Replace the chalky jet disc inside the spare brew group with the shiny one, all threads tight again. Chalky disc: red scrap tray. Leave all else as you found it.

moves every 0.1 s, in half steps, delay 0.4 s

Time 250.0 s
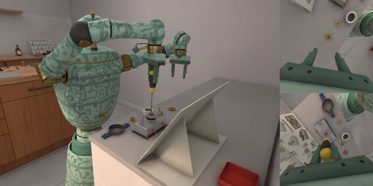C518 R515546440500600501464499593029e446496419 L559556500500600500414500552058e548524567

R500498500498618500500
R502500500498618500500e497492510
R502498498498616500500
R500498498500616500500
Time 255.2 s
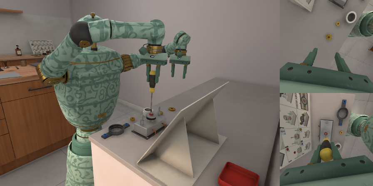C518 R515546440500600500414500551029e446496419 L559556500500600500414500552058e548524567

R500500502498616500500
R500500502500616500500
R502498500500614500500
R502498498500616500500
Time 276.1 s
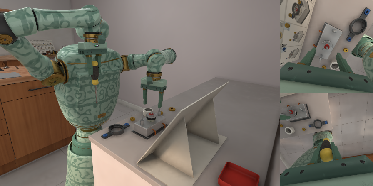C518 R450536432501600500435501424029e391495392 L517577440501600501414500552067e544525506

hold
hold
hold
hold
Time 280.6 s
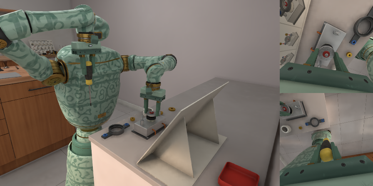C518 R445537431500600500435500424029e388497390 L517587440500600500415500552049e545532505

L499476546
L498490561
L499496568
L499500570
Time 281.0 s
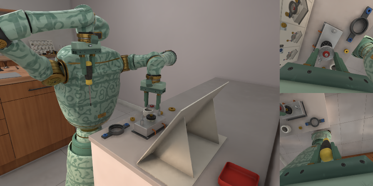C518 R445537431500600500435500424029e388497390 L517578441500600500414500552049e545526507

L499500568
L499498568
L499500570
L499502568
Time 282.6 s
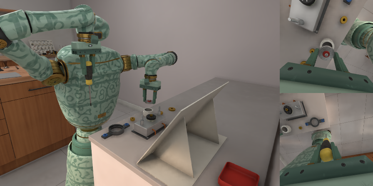C518 R445537431500600500435500424029e388497390 L516590480500600501415500552049e554532541

hold
hold
L500504500
L498512500
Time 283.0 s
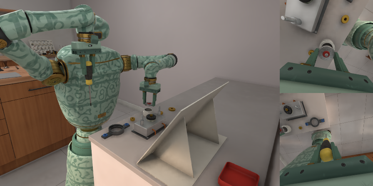C518 R445537431500600500435500424029e388497390 L516592480500600500415500552049e554535541

L496520500
L494522499
L496522498
L498518500
L498514502
L500512500
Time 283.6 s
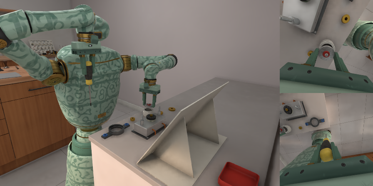C518 R445537431500600500435500424029e388497390 L516595480500600500415500552049e555537540

L500506500
hold
hold
hold
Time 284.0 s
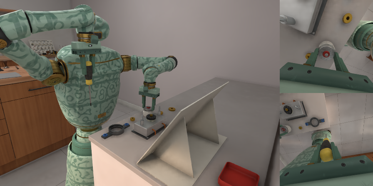C518 R445537431500600500435500424029e388497390 L515599480500600500415500552049e555539540

L498502500500498500515
hold
L500502500500500500500
hold
L500490500
L498468502
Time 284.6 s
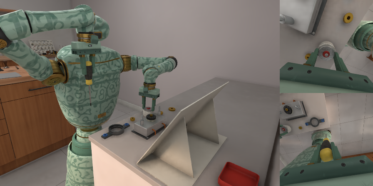C518 R445537431500600500435500424029e388497390 L515600480500600500414500552057e555540539

L498438500
L498414500
L499408492
L500418478
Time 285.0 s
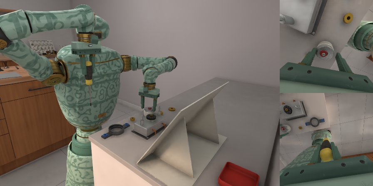C518 R445537431500600500435500424029e388497390 L515599480500600500414500552064e555540539

L501442452
L502472421
L502492403
L501500397
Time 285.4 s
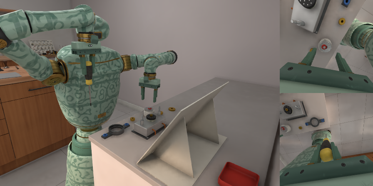C518 R445536431500600500435500424029e388497390 L515583479500600500414500551064e554529540

L503500397
L503502399
L501520417
L500548444
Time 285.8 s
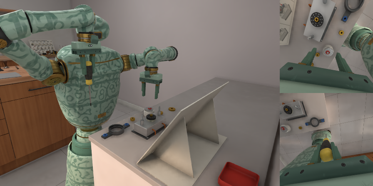C518 R445537431500600500435500424029e388497390 L516576464500600501414499551064e551523526

L501564472e500556478
L501566490e505556491
L502554500
L500538502
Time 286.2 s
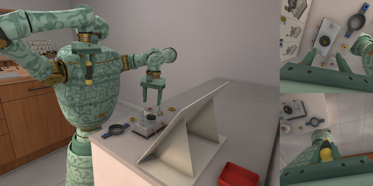C518 R445537431500600500435500424029e388497390 L516577444500600502414499551064e545525509

L500522500498500500500
hold
hold
hold
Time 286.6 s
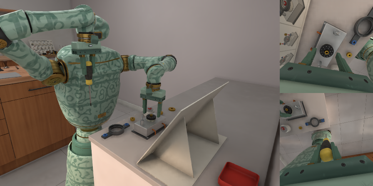C518 R445537431500600500435500424029e388497390 L517590440500600501414499551064e545535505

L500498502500500500493
hold
L498500502500500500493
L498500500
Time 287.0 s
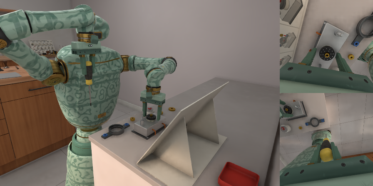C518 R445537431500600500435500424029e388497390 L517593440500600500414500552064e546537505

L498498500500500500493
L500498500
L502498500500500500493
hold
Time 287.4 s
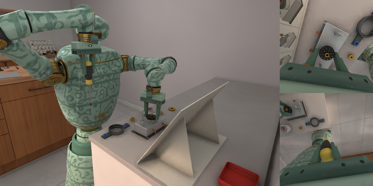C518 R445537431500600500435500424029e388497390 L517593440500600500414500551050e546537506

L502500500500500498493
hold
hold
L502476500
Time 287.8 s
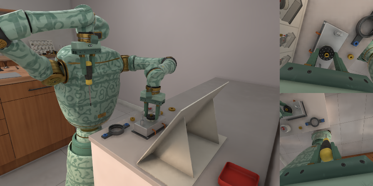C518 R445537431500600500435500424029e388497390 L516593440499600500414499552046e546537505

L502450500
L504424504
L513416511
L535438528
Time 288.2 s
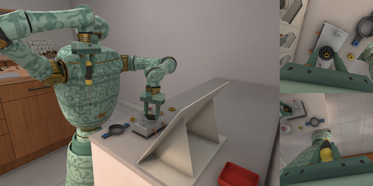C518 R445537431500600500435500424029e388497390 L516593440500600501414500552046e546537505

L559470548
L577490562
L584496568500500500500
L584498568
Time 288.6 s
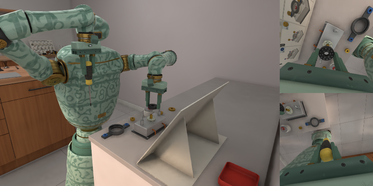C518 R445537431500600500435500424029e388497390 L519577441500600500414500551046e545527507

L584500568
L581504566
L575512560
L555538544
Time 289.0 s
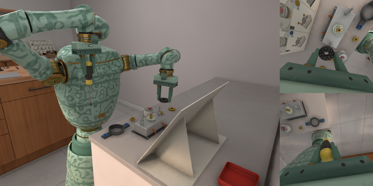C518 R445537431500600500435500424029e388497390 L535575454500600500414500551046e551527522

L531566525
L513588511
L504598504
L500590500
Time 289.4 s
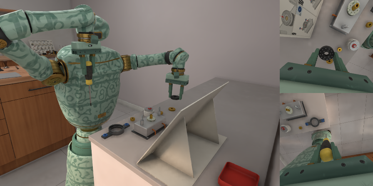C518 R445537431500600500435500424029e388497390 L551577467500600500414500551046e554530537

L498572500
L498548500
L498532500
L498522500
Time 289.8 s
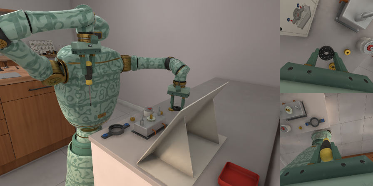C518 R445537431500600500435500424029e388497390 L554596470500600501414499552046e555541541

L498516500
L500508500
hold
hold
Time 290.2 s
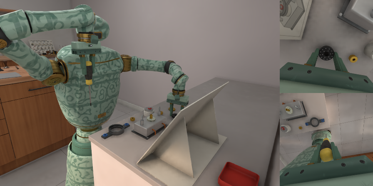C518 R445536431500600500435500424029e388497390 L554606469500600500414500552046e555547541

hold
L500500502500500500515
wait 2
L498500500
L498486500
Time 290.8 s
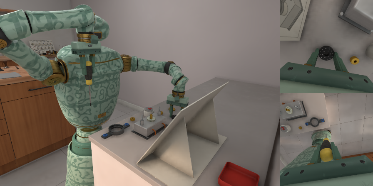C518 R445537431500600500435500424029e388497390 L554608469500600500414500552046e554548541

L498464500
L500434500
L498406500
L496394500
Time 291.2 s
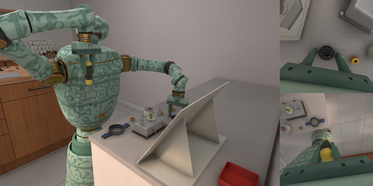C518 R445537431500600500435500424029e388497390 L554608470500600500414500552061e554549541

L494392497
L478412484
L456440466
L434470449
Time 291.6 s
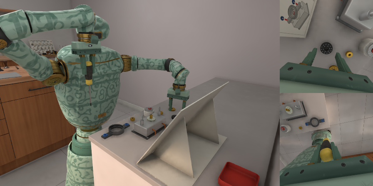C518 R445537431500600500435500424029e388497390 L554595469500600500414500552061e555542541

L419488436
L412496433
L412498433
L410500431
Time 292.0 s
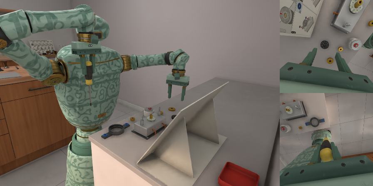C518 R445537431500600500435500424029e388497390 L549577466500600500414500552061e554531537

L412502433
L430522445e475514432
L456554466
L480574484
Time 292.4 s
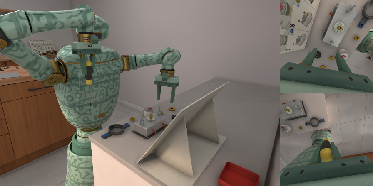C518 R445537431500600500435500424029e388497390 L532576452500600501414500551061e550526521

L494574497
L498560500
L500540502
L500522502
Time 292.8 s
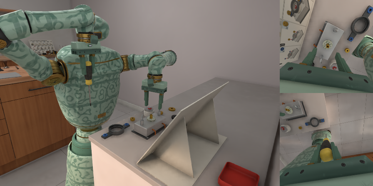C518 R445537431500600500435500424029e388497390 L517581440501600501414500551061e545529506

L500510502
hold
hold
L498498500500500500493
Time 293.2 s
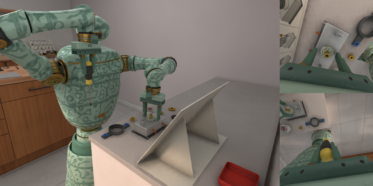C518 R445537431500600500435500424029e388497390 L517594440500600500414500552061e546537505

hold
L500498500500500500493
hold
L500498502500500500493
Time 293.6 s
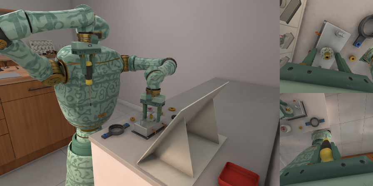C518 R445537431500600500435500424029e388497390 L517595440500600500414500552061e546538505

hold
L502498500500500500493
hold
hold
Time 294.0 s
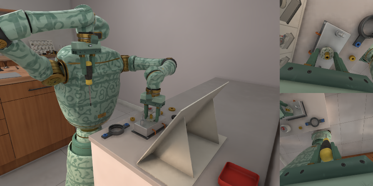C518 R445537431500600500435500424029e388497390 L517595440500600500414500552047e546538505

hold
L502478500
L502452500
L502424500
L498410496500498498500
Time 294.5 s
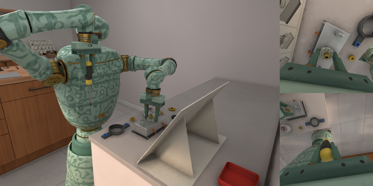C518 R445537431500600500435500424029e388497390 L516595440499600500414499552043e546538505

L482424478500492498500
L461450458500484500500
L445476437500478500500
L438492426500472500500
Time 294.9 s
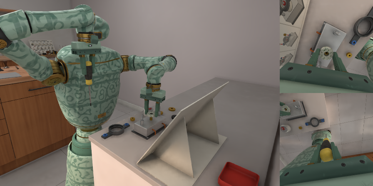C518 R445537431500600500435500424029e388497390 L516587440499600500414499552043e545532506

L433498421498470500500
L431500421498470500500
L434504425498472500500
L443514434498476500500
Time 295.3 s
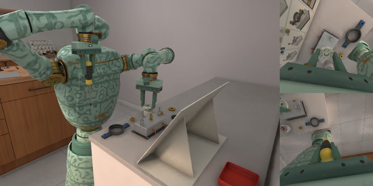C518 R445537431500600500435500424029e388497390 L510575431500600501409500542043e538523497

L461546456498484500500
L482576480498492500500
L495594494
L500596500
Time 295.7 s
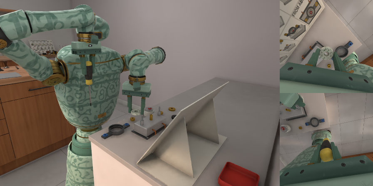C518 R445537431500600500435500424029e388497390 L496576415500600501402500522043e522522481

L500582500
L500566502
L500546502
L500528502
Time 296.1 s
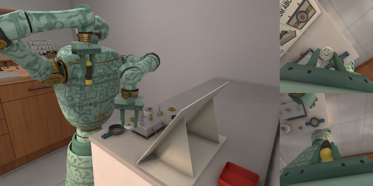C518 R445537431500600500435500424029e388497390 L491590408500600501401500514043e516530475

L500518502
L500516500
hold
hold
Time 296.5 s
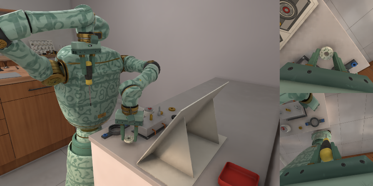C518 R445537431500600500435500424029e388497390 L491604408500600500401500515043e517539475

hold
L500500502500498500514
hold
hold
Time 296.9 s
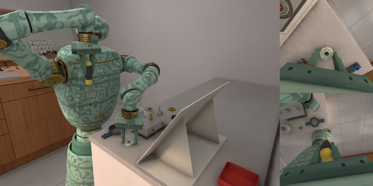C518 R445537431500600500435500424029e388497390 L491608408500600500401500515043e517541474

hold
L498486502
L498464502
L500434500
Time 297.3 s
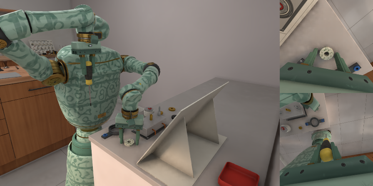C518 R445537431500600500435500424029e388497390 L491608408500600500401500514057e517541475

L500408500
L500394502
L500392504500502500500
L510412519
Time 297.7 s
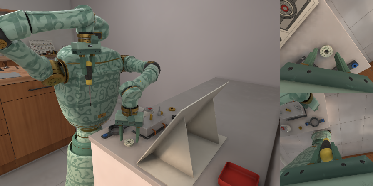C518 R445537431500600500435500424029e388497390 L491603409500600500401500514057e517539475

L529440543
L549470567
L561490582
L564498588502500500508
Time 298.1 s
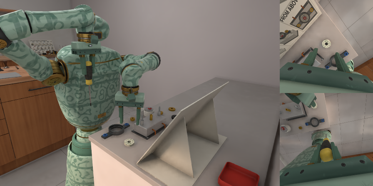C518 R445537431500600500435500424029e388497390 L491581409500600500401500514057e517528476

L564500590
L566500592
L568502593
L566502592
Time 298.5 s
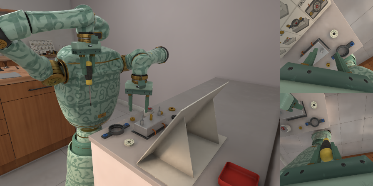C518 R445537431500600500435500424029e388497390 L502576423500600499401500514057e529521487

L566500592
L566500594
L566502592
L568502593
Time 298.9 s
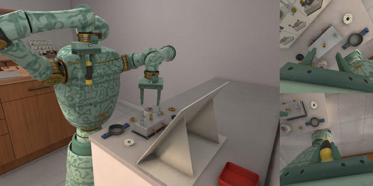C518 R445537431500600500435500424029e388497390 L516576442500600499401500514065e543520506

L566502594
L566502594
L566502594
L566502592
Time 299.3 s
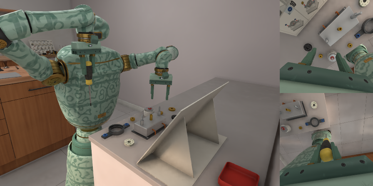C518 R445537431500600500435500424029e388497390 L529575461500600499401500514065e551522527

L564502592502500498500
L557514582
L545536566
L528560539
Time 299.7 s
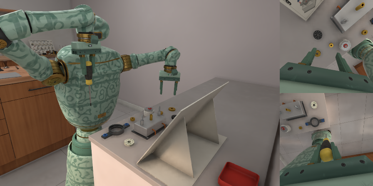C518 R445537431500600500435500424029e388497390 L543575481499600500401499514065e553526550

L514576517
L503572506
L500552502
L500530500
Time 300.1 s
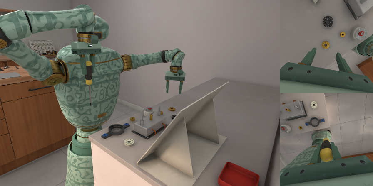C518 R445536431500600500435500424029e388497390 L554581496500600500401500514065e550532566

hold
hold
hold
hold
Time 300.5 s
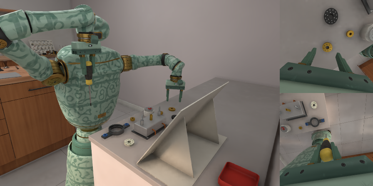C518 R445537431500600500435500424029e388497390 L555594497500600500401500515065e550538569

hold
L496520502
L492540505
L492550505
L494548505
L496540502
